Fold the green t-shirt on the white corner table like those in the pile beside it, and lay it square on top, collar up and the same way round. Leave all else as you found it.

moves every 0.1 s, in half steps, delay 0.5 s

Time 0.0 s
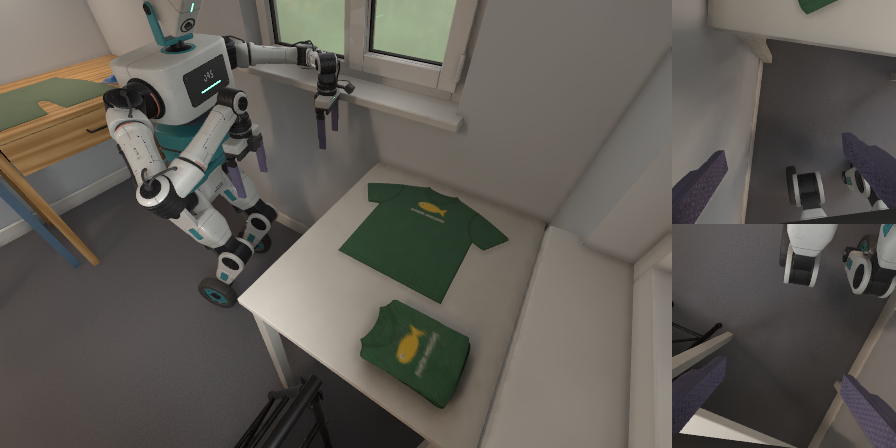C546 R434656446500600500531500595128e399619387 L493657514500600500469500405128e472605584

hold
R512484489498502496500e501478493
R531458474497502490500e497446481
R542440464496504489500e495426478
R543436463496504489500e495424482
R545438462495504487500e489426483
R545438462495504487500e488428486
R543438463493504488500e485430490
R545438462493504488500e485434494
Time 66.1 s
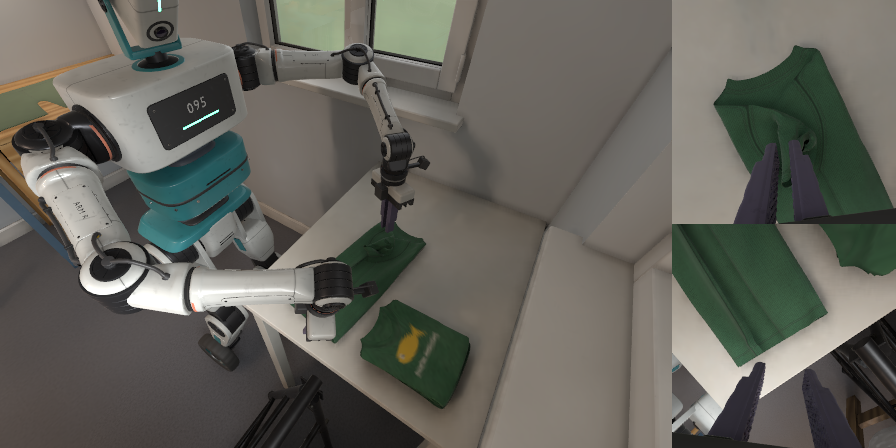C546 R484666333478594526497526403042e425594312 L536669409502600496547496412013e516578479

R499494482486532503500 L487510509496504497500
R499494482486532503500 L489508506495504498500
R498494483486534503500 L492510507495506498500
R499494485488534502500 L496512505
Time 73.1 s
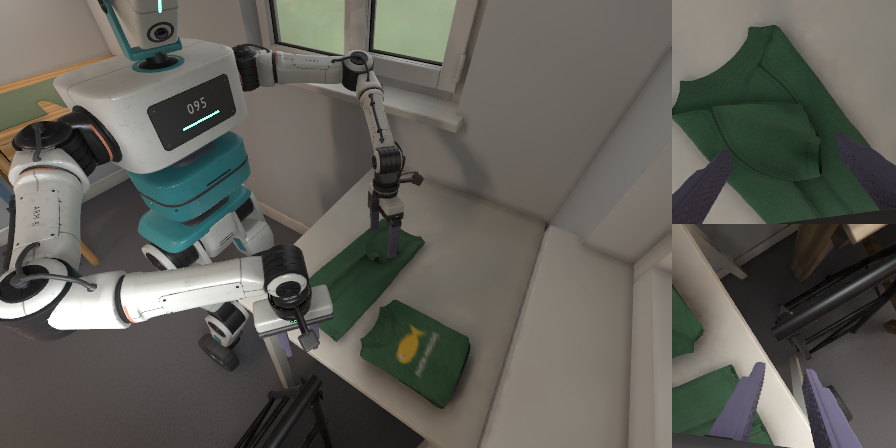C546 R483661316500600500404500472042e409588301 L535676402504599489525488404116e516582478

L505490529504536498491
L505492534504536500500e499488519
L506494536504536500491
L506494540504534500500
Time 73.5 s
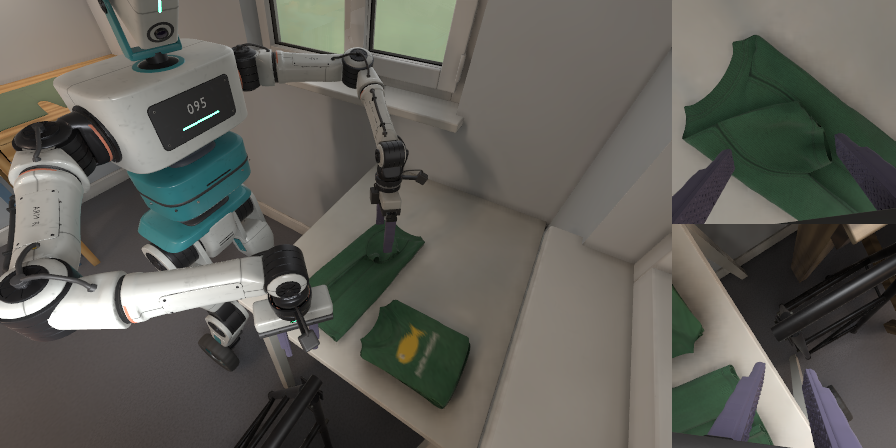C546 R483661316500600500404500472042e409588301 L536674405502600491500491400091e516581480

L505494543504532500491
L505498543504532498500
L505500543504530498491
L505500543504528500500
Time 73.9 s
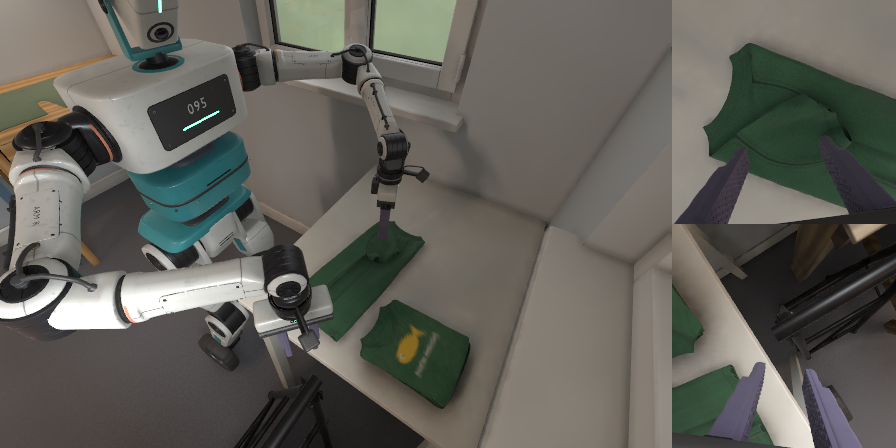C546 R483661316500600500404500472042e409588301 L537672412500600493472494404070e515579485

L504500541504524500491
L504500537504522498500
L504500532502518499500
L502500520503510501500
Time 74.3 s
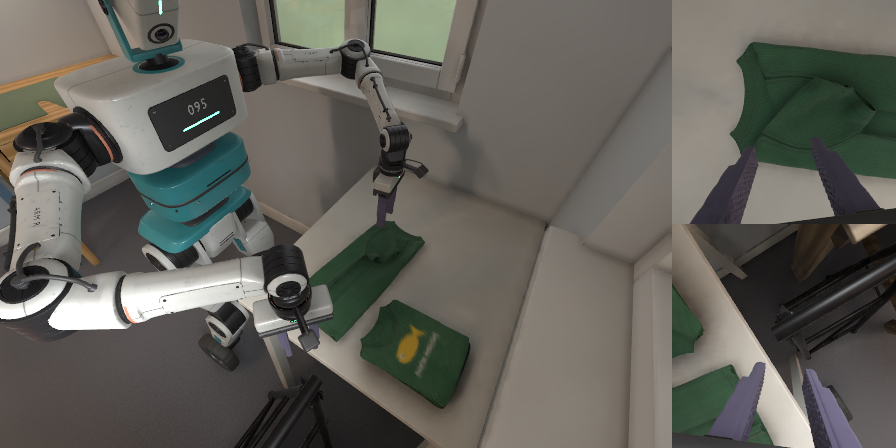C546 R483661316500600500404500472042e409588301 L538671422500600496447497416051e514578492

hold
L499500498500500500500
hold
R500500500
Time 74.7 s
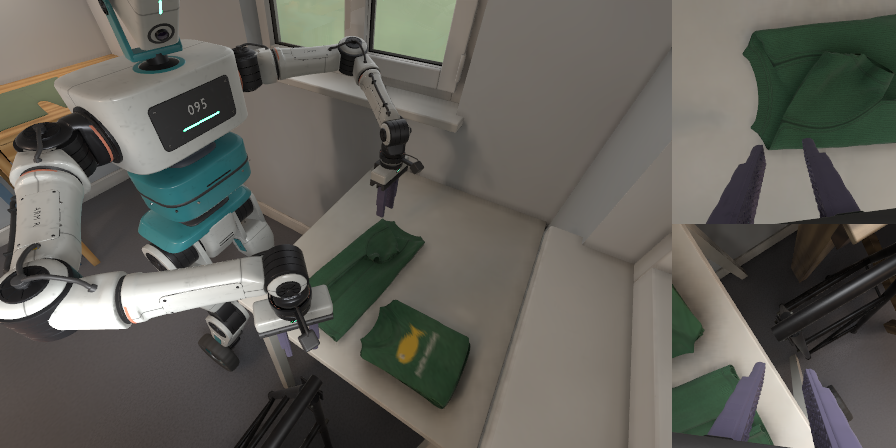C546 R483661316500600500404500472042e409588301 L539671430500600498434499425042e512578497

L501500497
R503500501 B500500502
R504500503 L501500497 B500500504
R505500504 L501500497 B500500505
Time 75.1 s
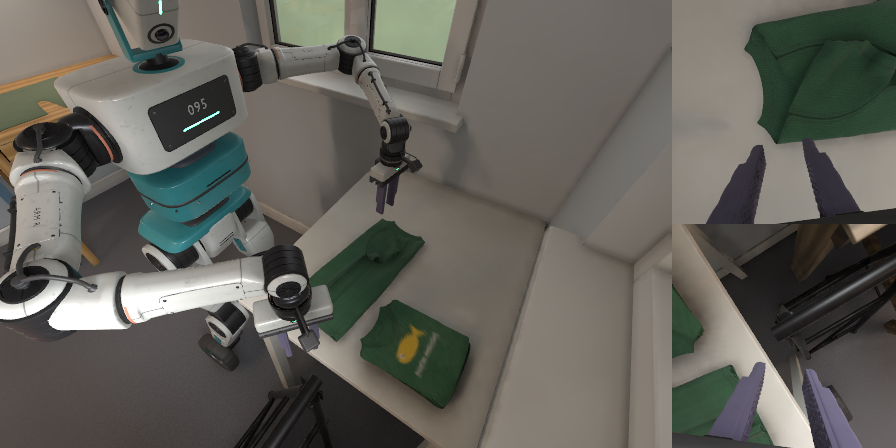C546 R483661316500600500404500472042e409588301 L539671431500600499432499427042e512578498

R505500504500498500500 L499500494500502500500 B500500506
R504500503 L499500489e503494489 B500500508
R505500504 L500500488500502500500 B501500509
R505500504 L501500486500504500500 B501500510
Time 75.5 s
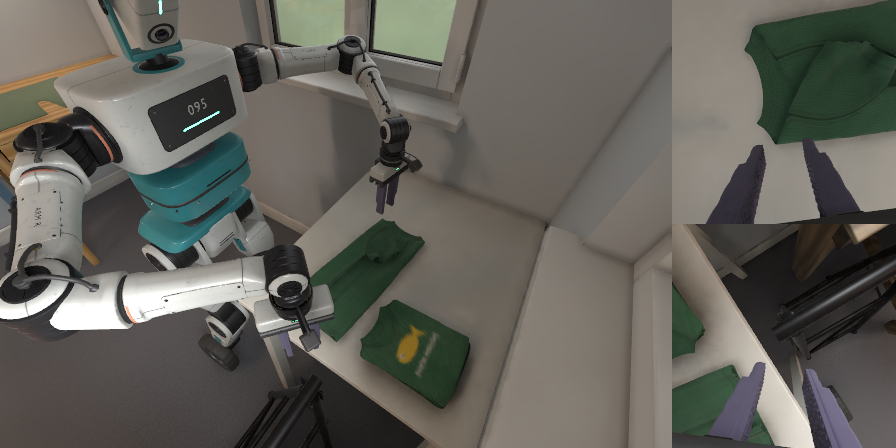C546 R484661317500600500404500471042e411588301 L539670432500600499432499426042e512578498

R505502504500498500500 L502502483500504500500 B500500512
R505500504 L501500481500504500500 B500500513
R505500504 L499498478500504500500 B500500514
R504500503 L500500475500506500500 B501500515
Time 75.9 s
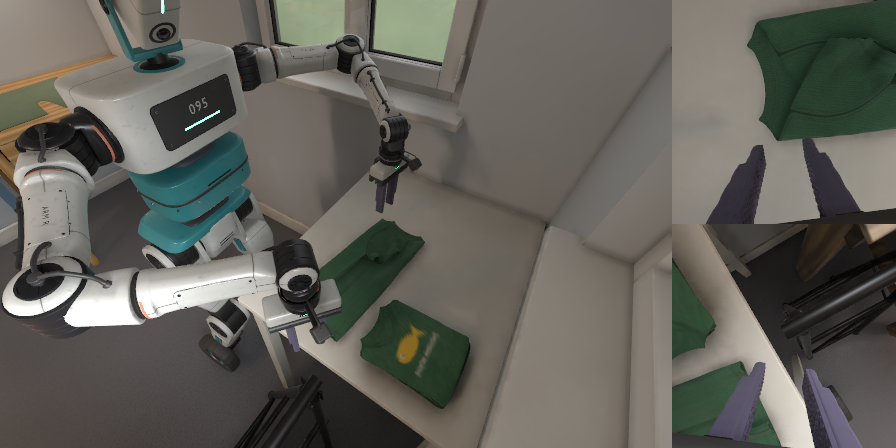C546 R487661319500600500405500469042e415588302 L539670433500600499433499426042e511577498

R504500503500498500500 L499502473500506500500 B501500516
R504500503 L500500470500506500500 B501500517
R502500504 L501500468500506500500 B500500518
R503500505 L501500468500506500500 B500500519
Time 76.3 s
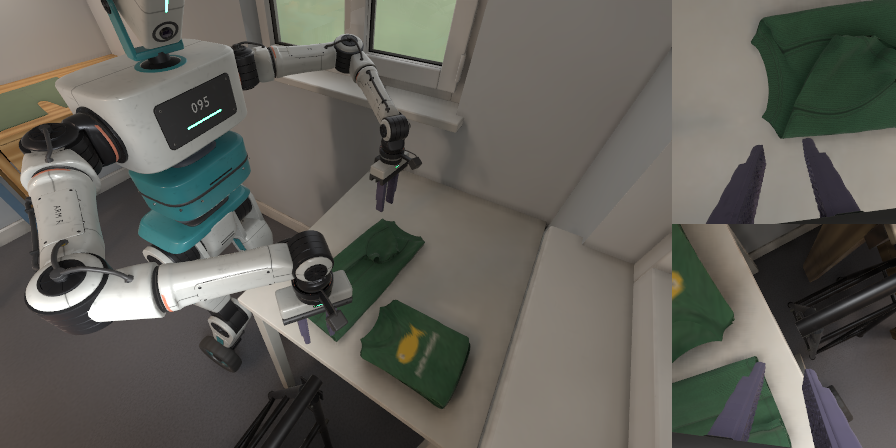C546 R493661324500600500407500464042e421588304 L539670434500600499434499425042e509578499

R503500505 L500500466500508500500 B501500520
R504500503500498500500 L502500462499508498500 B501500521
R504500503 L501500461499508498500e510496467 B501500522
L501500461500508500500 B501500522
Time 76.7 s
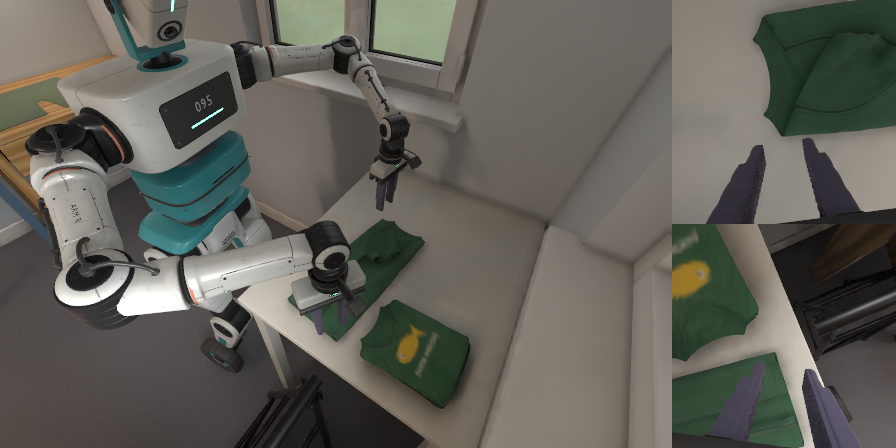C546 R499661329500600500409500458042e428588305 L539671435500600499434499425042e508578499

R501500502 L502500458500508500500 B501500523
R503502501 L501500456500508500500 B500500523
L501500456500508500500 B500500523
L500500454500510500500 B501500524
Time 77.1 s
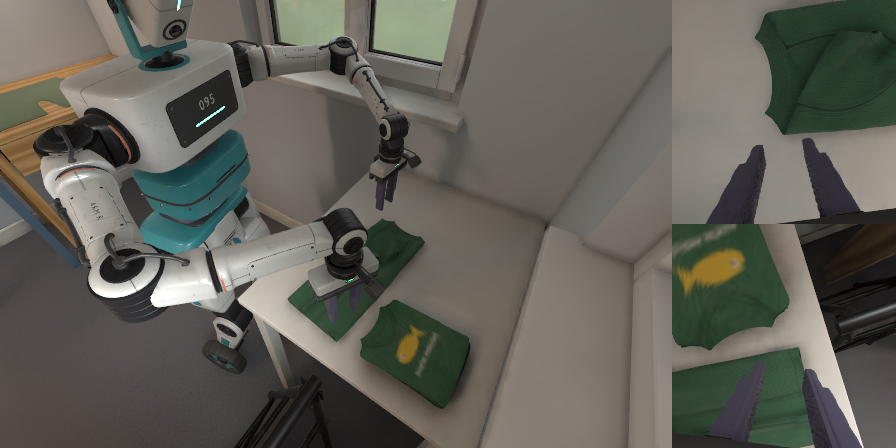C546 R506661337500600500412500452042e437588308 L539671436500600499434499425042e505579499

R501500502 L500500454500510500500 B501500524
L503500455500510500500 B501500524
L502500453499510498500 B501500524
L501500452499510498500e505496463 B501500524
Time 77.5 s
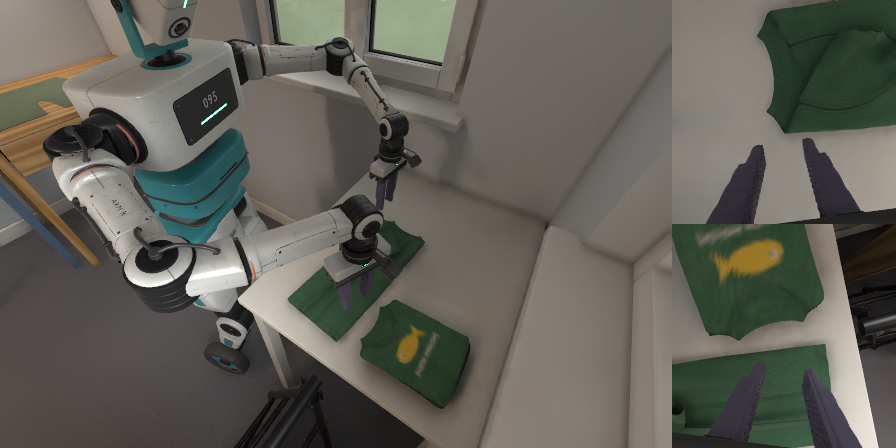C546 R513661345500600500416500446042e446588312 L539671437500600499435500424042e502580498

L502500453500508500500 B501500524
L502498453500508500500 B501500524
L500500454498510501500 B500500524
L502500453500510500500 B500500523
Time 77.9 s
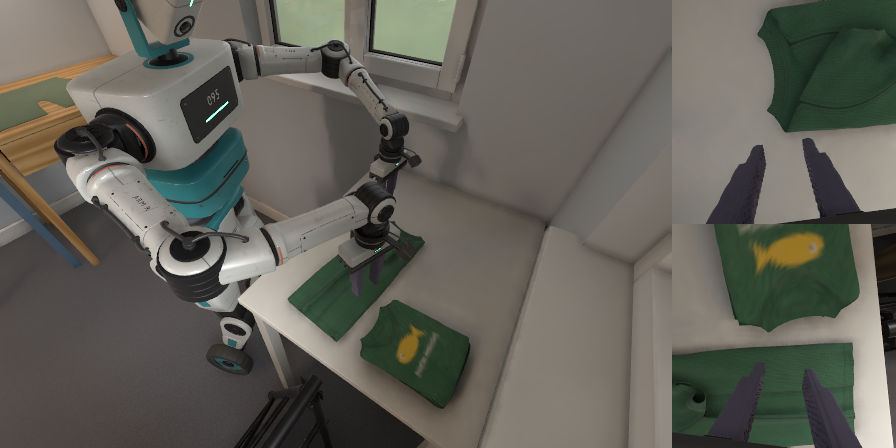C546 R520661356500600500421500439042e455588316 L539671437500600499435500424042e499581497

L500500454500510500500 B501500523
R499500498 L502500453499510498500 B501500522
R499500498 L503502455499508498500 B501500522
R498500496 L501500456500508500500 B501500521
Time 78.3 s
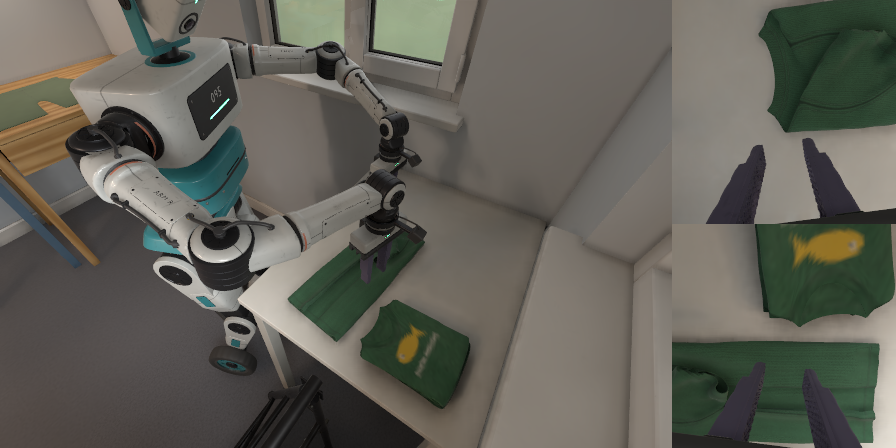C546 R525661364500600500425500434042e464588320 L539671437500600499435499424042e496582495

L500500459500510500500 B501500520
R500500496 L502500458500508500500 B500500519
R498500496 L501500461500508500500 B500500518
R498498496500502500500 L499498462499508498500e502498467 B501500517
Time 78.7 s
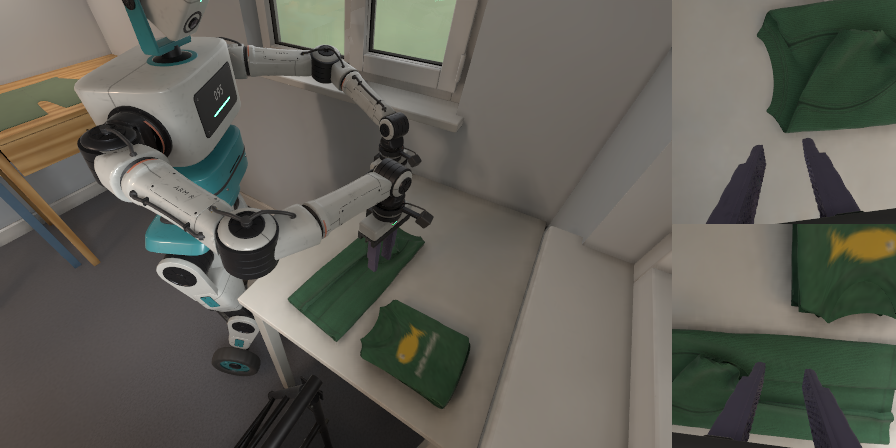C546 R529661372500600500430500429042e471588325 L539671437500600499435499424042e492583493

R498500496 L501500465499508498500e502496470 B501500517
L502500467500506500500 B500500516
R498498496 L501500468500506500500 B500500514
R499498494 L499500469500506500500 B501500513
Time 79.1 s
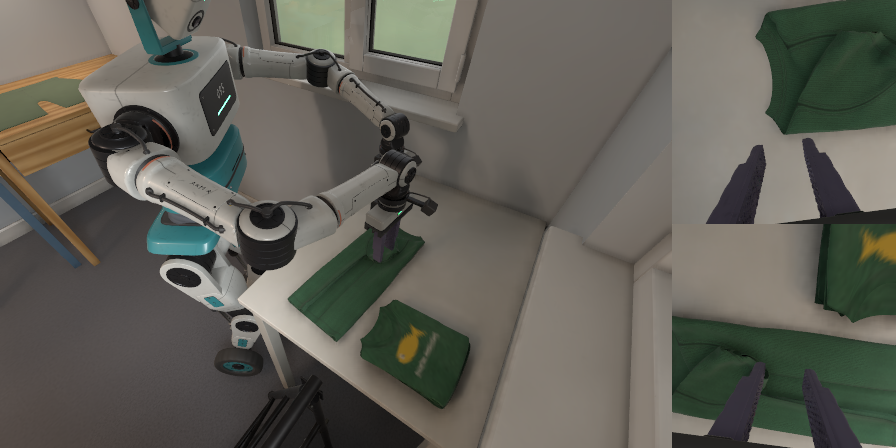C546 R532661379500600500434500425042e477588329 L539671436499600499434499425042e489585489

R499500494500502500500 L503500471500506500500 B501500512
R500502496 L502500474500506500500 B500500510
R497500495 L501500477 B500500509
R499500494 L500500479500504500500 B500500508
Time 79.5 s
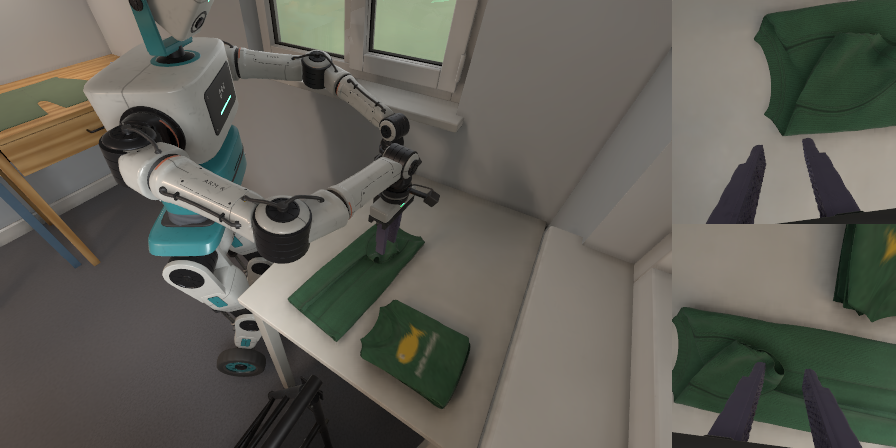C546 R534661386500600500438500422042e482588332 L539671435500600499434499425042e486585486

R500500496500502500500 L501500481500504500500 B500500507
R499502494 L501500486500504500500 B500500505
R497500495 L500500487 B500500503
R499500494 L500500488 B500500502
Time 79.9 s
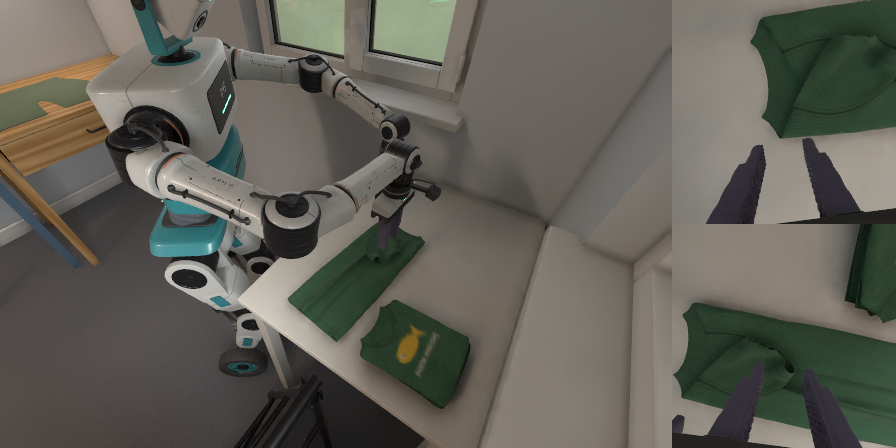C546 R535661389500600500439500421042e484588334 L539670434500600499433499425042e484586483

R499500494500502500500 L500500491499502498500
R497500495 L495500496 B502500500
R498500496 L492500498 B505500500
R501500497 L489500497 B507500500
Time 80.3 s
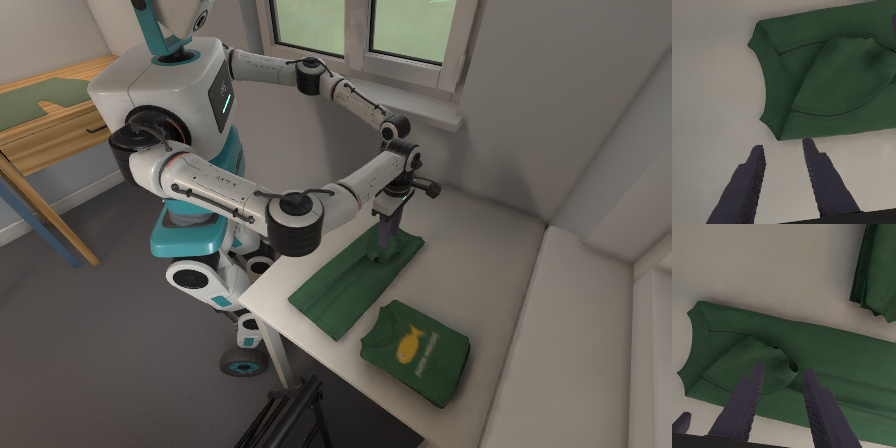C546 R536661389500600500440500420042e485588334 L539671432499600499433499426042e483587480

L486502499 B508500500
L484500500 B508500500
L487500498 B507500500
L493500499
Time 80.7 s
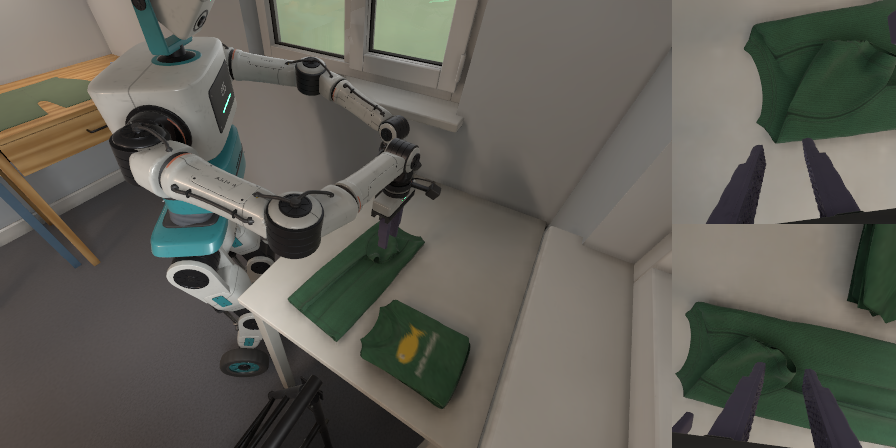C546 R536661389500600500439500421042e486588333 L539670431500600498432499427042e484587481

hold
hold
hold
hold
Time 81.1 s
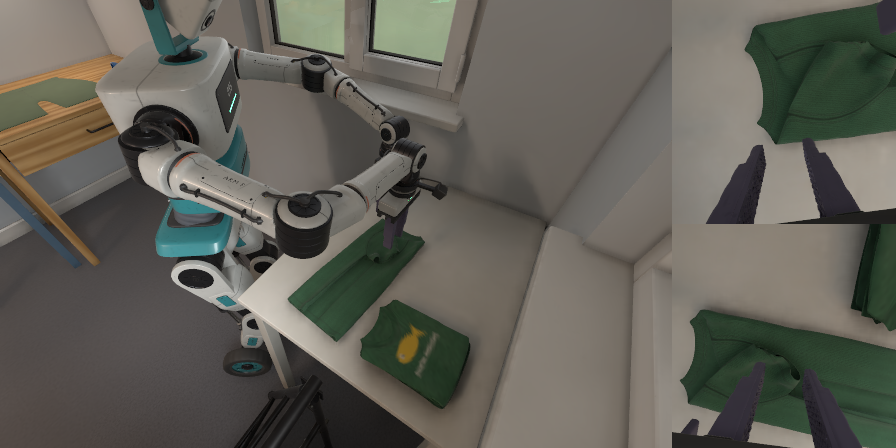C546 R540661389500600500439500421042e489588334 L539671431500600498432499427042e488586485

hold
hold
hold
hold
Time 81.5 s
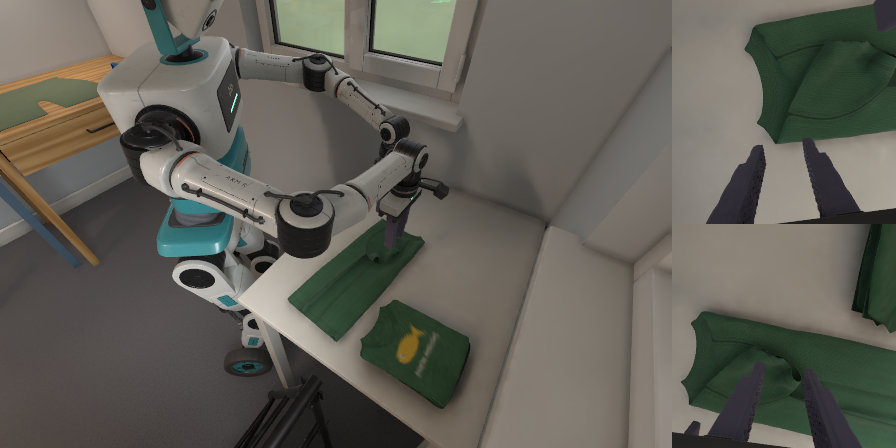C546 R540661389500600500439500421042e489588334 L539671431500600498432499427042e488586485

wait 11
R516502512498502496500 L500500500499500498500
R534504525494502494500 L499502498498500496500
R546508534493502492500 L500504500495500496500
R550512537492504490500 L500504500495500496500
R550518537492504489500 L499506498496500493500
R549524535492504489500 L499510498496500493500
R543530533491504487500 L502514499494498494500
R538534532491504487500 L501518497494500494500
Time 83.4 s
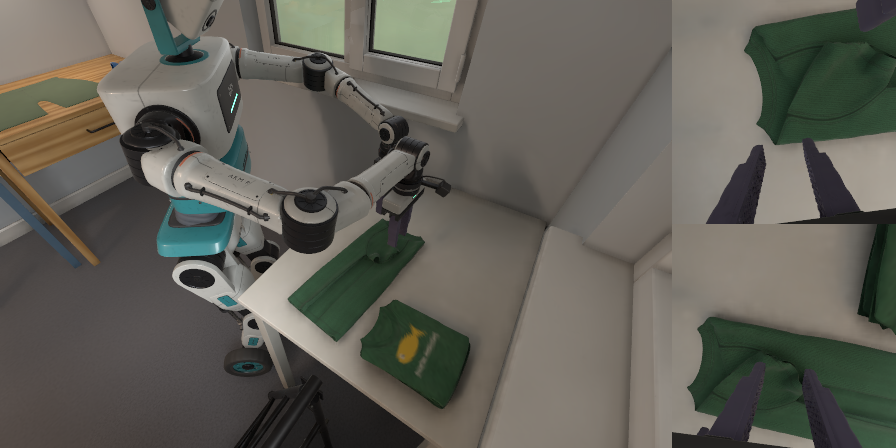C546 R545662392502600497438499421042e493588341 L539671431502600497432499427042e488586487

R529538528493504488500 L498520496495500496500
R521540522494504489500 L499522498495500496500
R517544518495504491500 L501528497495500496500
R513546516497502495500 L501534497497500495500
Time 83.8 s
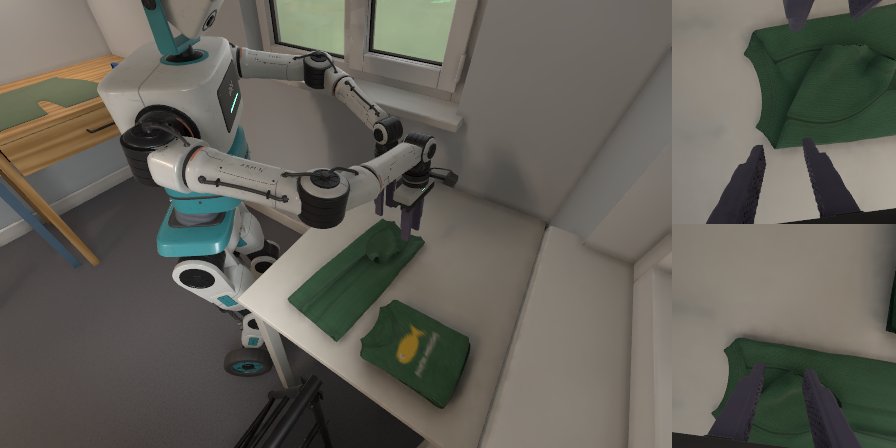C546 R557667401511599489436499424042e496590356 L539673431507599493432500426042e488586491

R508546510498500496500 L501536497498500496500
R504540507498500496500 L501530497
R505522504 L502518499499500498500
hold
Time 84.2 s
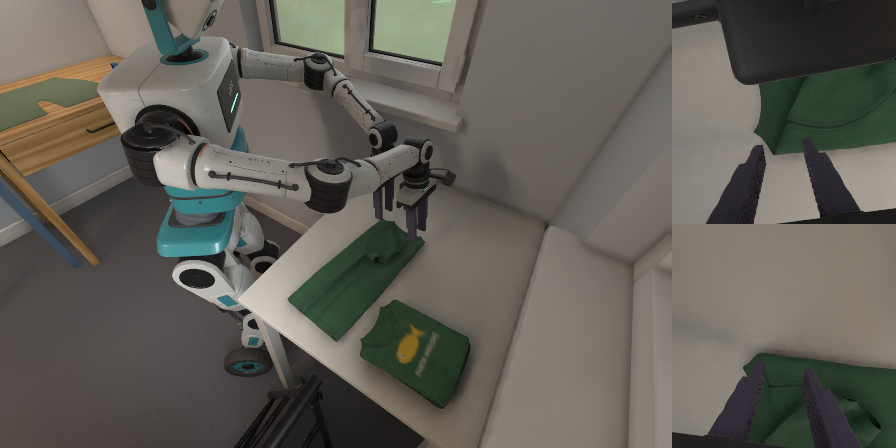C546 R562675406516597484433499426042e497595367 L539677430510599490432500426042e487589494

R500500500
hold
hold
R500502500
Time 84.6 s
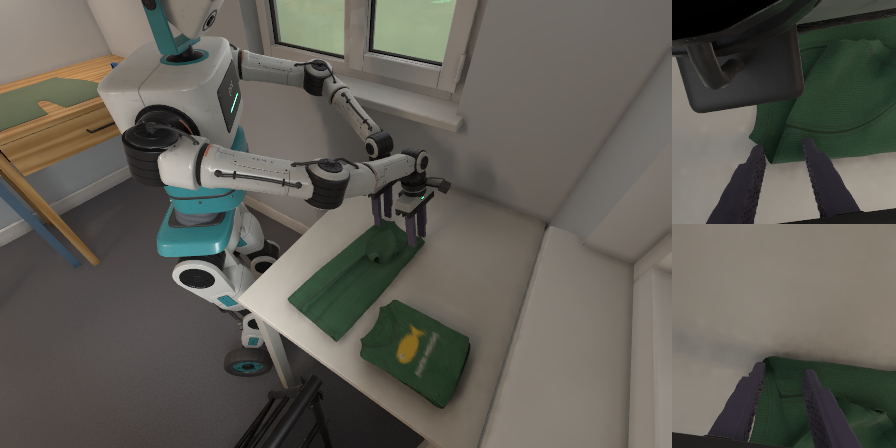C546 R563684408519597482433499426042e496599373 L539685430513599489432500426042e487593493

R500504500 L500502500
R502506499
R502506499
R500506500
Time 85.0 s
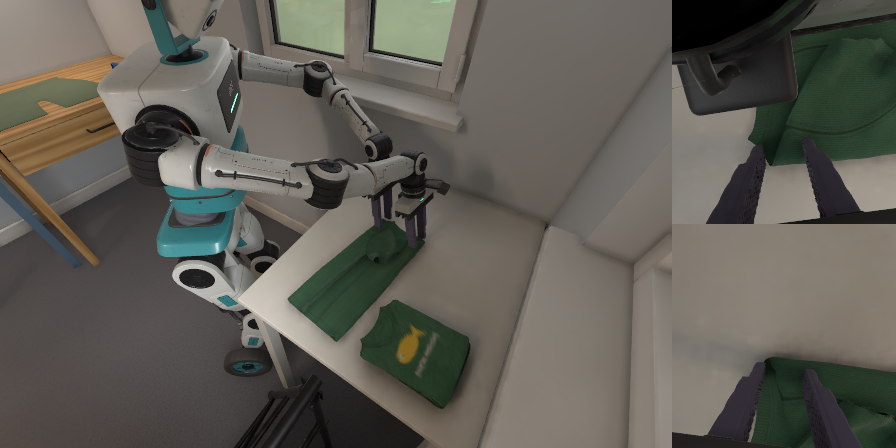C546 R563684408519597482433500426042e496599372 L539685430513598488432500426042e487593493

R502506499 L500502500
R502506499
R502506499 L500502500
R501508497
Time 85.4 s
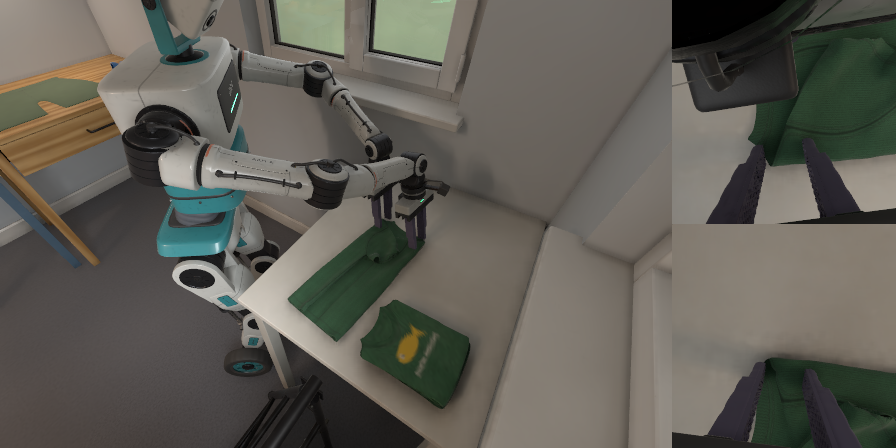C546 R564686407519597483433500426042e495600373 L539685430513598488432500426042e487593493

L500502500
hold
R501508497 L500504500
hold
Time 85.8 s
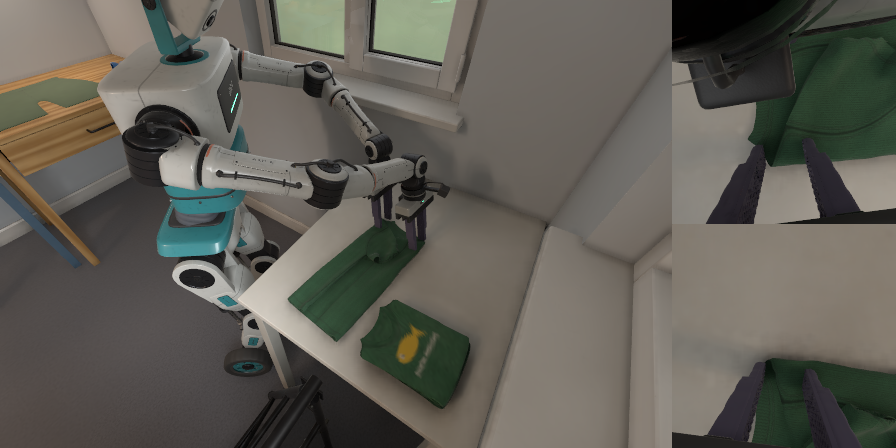C546 R564687407519597483433500426042e495600374 L539685430513598488432500426042e487594493

R499506498 L502502499
hold
hold
hold
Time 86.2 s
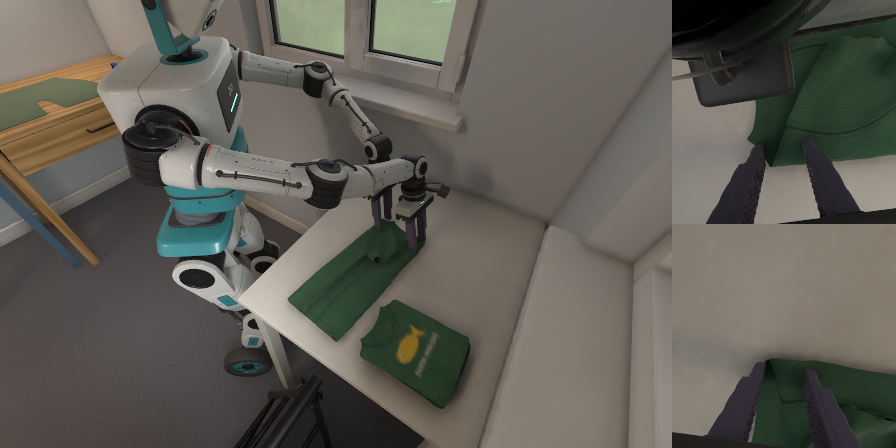C546 R564687407519597482433500426042e495600374 L539686430513598488432500426042e487594493

R501506497500502500500 L500502500498500501500
R501508497498502501500 L500506500497500504500
R499508498496502502500 L502506499497500504500
R498508496496502505500 L500504496495502503500
L501504497
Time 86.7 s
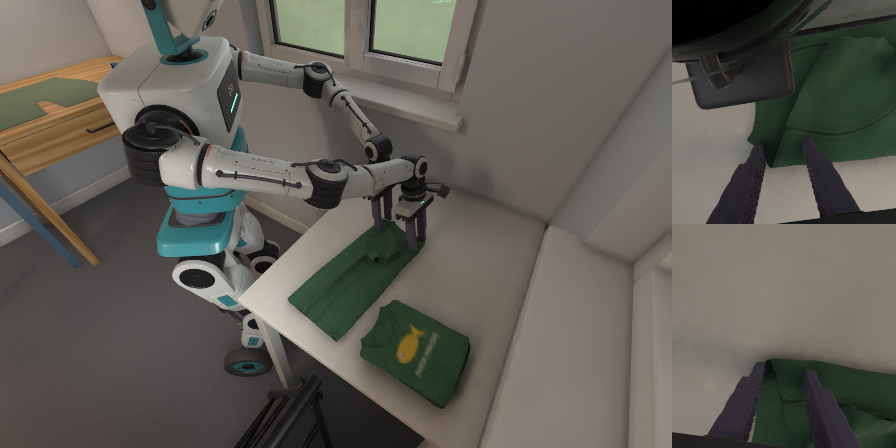C546 R564687407519597482433500426042e495600374 L539686430513598488432500426042e487594493

hold
L500504500
R498510496
L500504500
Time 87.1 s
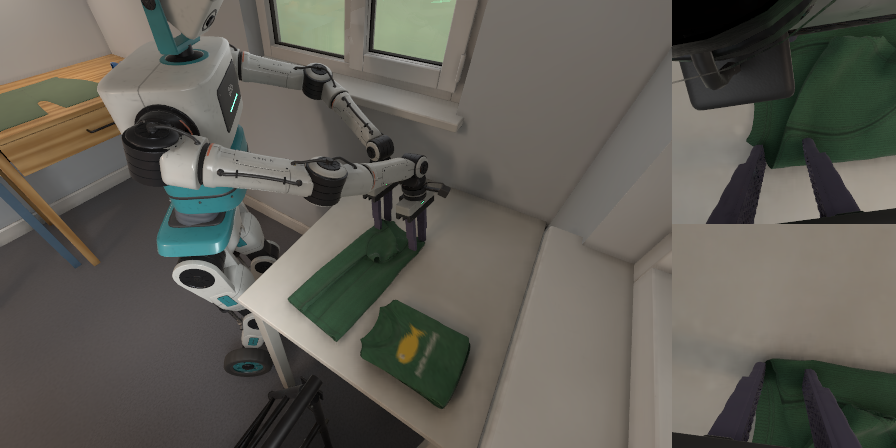C546 R564687407516597480432497427042e495600378 L539687429510598485432496427042e486595493

L502504499
L502504499
R498508496 L502504499
L502506499
